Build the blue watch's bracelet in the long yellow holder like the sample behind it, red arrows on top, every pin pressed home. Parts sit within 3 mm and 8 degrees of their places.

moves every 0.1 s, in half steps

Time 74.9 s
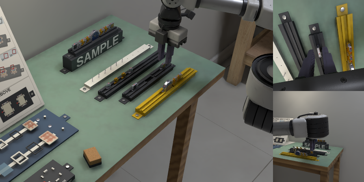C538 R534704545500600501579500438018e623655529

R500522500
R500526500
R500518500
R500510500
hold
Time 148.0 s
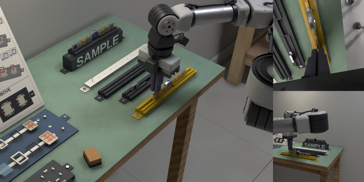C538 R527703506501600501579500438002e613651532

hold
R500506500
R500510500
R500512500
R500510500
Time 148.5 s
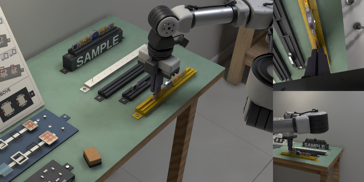C538 R527705506501600501579500438002e613652532

hold
R500504500
hold
hold
R500500500500500500510
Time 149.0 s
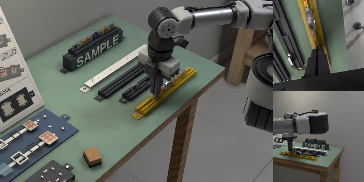C538 R527706506501600501579500438002e613652532

hold
hold
hold
R498494500
R496482503
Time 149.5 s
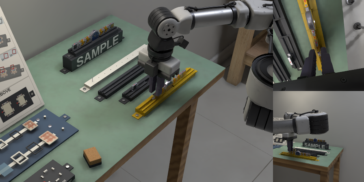C538 R527705506501600501579500438012e613652532

R495478505
R491486508
R491498508
R493508505
R498514502
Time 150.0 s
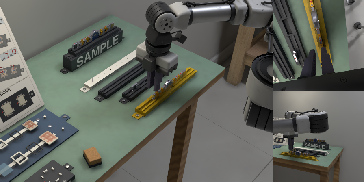C538 R525703508501600501578500438012e612651532

R500518500
R500520500
R500524500e500506500
R500522500e502504500
R502516500
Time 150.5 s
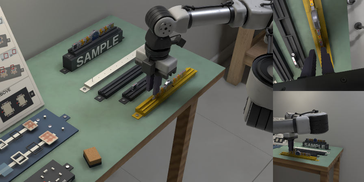C538 R525706508501600501578500438012e612652532

hold
R500516500
hold
R500514500
R500498500
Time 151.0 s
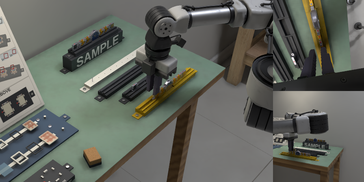C538 R525706508501600501578500438012e611652532

R498480502500500500506
R487474509
R474476513
R452490524e455490509
R437498533e443494511
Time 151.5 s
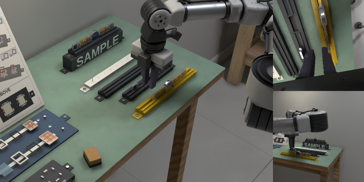C538 R520701510501600501579500438018e607650533

R445510529e451500510
R463518519
R483516509
R493506503
hold
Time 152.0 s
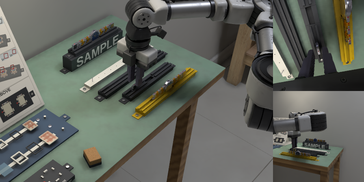C538 R511704515501600501579500438018e599651535

R500500500
hold
R500506500
R500516500
R500524500
R500524500
